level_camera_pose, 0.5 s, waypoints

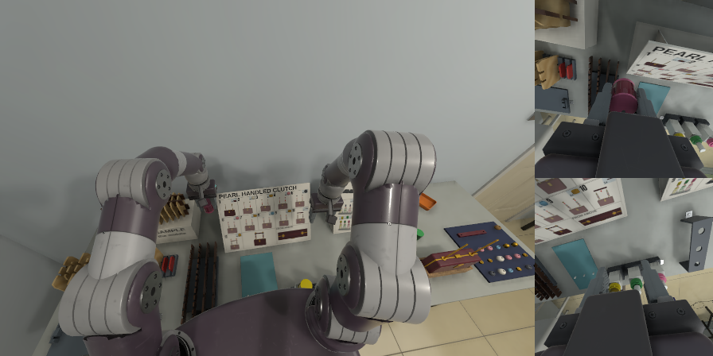R 192 618 385, 0 100 0, 100 0 7, 54. L -231 628 447, 0 100 1, 99 0 15, 39. Base. Camera 919, 0 73 69, 100 0 0
R548655346500600500600500507054 L442657362500600501599500515039 B500500500

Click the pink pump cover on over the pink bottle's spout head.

L468670335500600499599500515036
